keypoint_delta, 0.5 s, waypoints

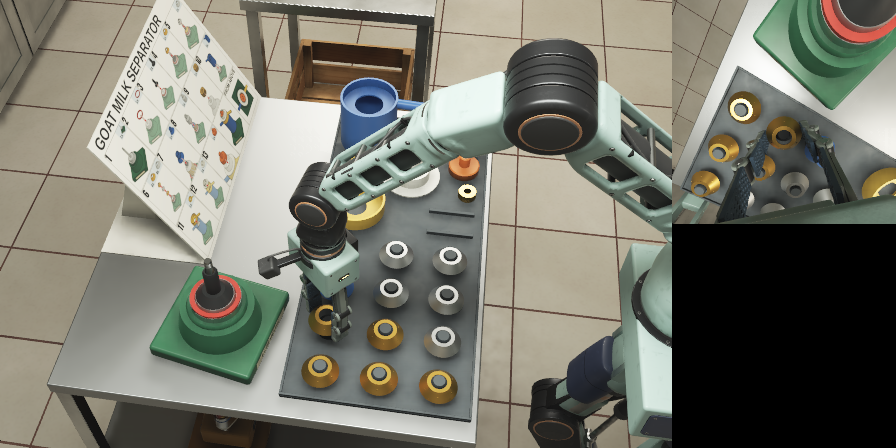R -32 1113 722, 0 100 0, -60 0 80, 55. Base. Camera 2028, -1 78 63, 100 2 0

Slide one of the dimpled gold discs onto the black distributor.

R387351508497500503504500497 B500500500
